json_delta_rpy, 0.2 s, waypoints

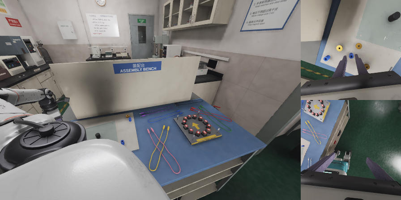R 335 -164 525, 0 0 -100, 0 -100 0, 128. L -61 783 61, 0 1 -100, 19 -98 0, 33. Base. Head 54 32. Camera 123 72 574, 50 68 -53, 81 -59 0

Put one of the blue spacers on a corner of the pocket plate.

{"left": {"position": {"x": -0.6, "y": -0.8, "z": -8.0}}}
